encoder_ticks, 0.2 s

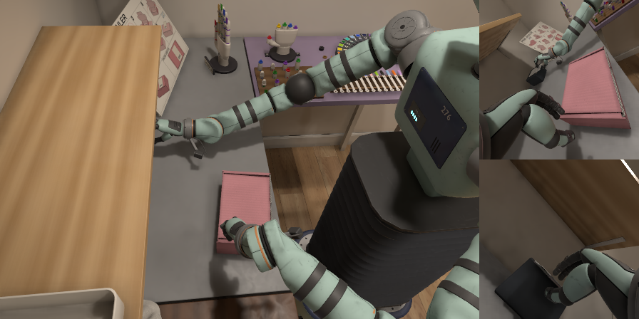R joints 51 19 -30 35 -102 -30 158, 756 -234 74, 84 -1 -55, 55 0 84, 23, tips 13 22 104, 18 57 105, 3 59 105. L joints 51 50 -43 97 96 -72 8, 518 142 114, -5 -2 -100, -54 84 1, 31, tips 13 -18 104, 18 -61 106, 4 -61 105. Torso joints 253. Base. Camera 591 481 837, -11 -62 -77, -99 11 5
2627,2266,1712,2448,885,1712,3847,23,13,22,104,18,57,105,3,59,105,2629,2618,1560,3151,3135,1229,2142,31,13,-18,104,18,-61,106,4,-61,105,253,0,0,2048

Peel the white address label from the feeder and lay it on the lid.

2638,2264,1704,2429,881,1708,3865,24,13,21,105,18,58,106,3,58,105,2629,2618,1560,3151,3135,1229,2143,31,12,-18,105,18,-61,106,4,-61,105,253,0,0,2048
